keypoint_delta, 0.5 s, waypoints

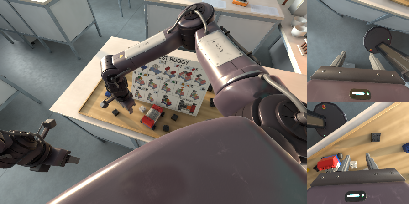R -138 585 308, 0 100 -1, -74 1 67, 48. L -331 513 54, 0 100 0, 99 0 -15, 74. Base. Head -30 59. Camera 681, 0 86 51, 100 0 0

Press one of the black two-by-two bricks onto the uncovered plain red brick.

R416524512495501498500500503 L500500500 B500500500
